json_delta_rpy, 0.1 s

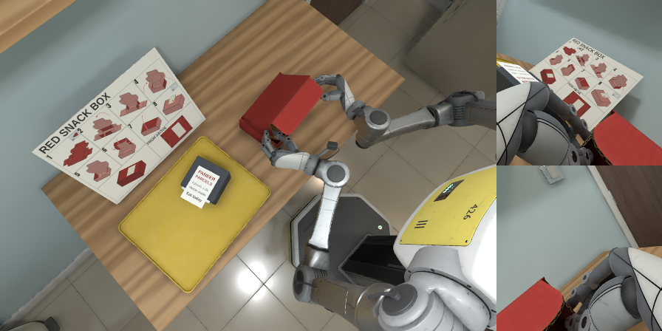R 570 -142 115, 80 50 -33, 56 -82 13, 4, tips 17 39 135, 26 61 137, 7 56 134, -11 58 130. L 549 70 114, 88 -32 -34, -38 -91 -13, 5, tips 17 -40 134, 27 -64 137, 6 -59 134, -11 -47 60. Base. Camera 375 346 939, 18 -18 -97, -71 -71 0

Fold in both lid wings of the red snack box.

{"right": {"grip": 0.05}, "left": {"grip": 0.06, "middle": {"middle_x": 0.0, "middle_y": -1.8, "middle_z": 0.1}}}
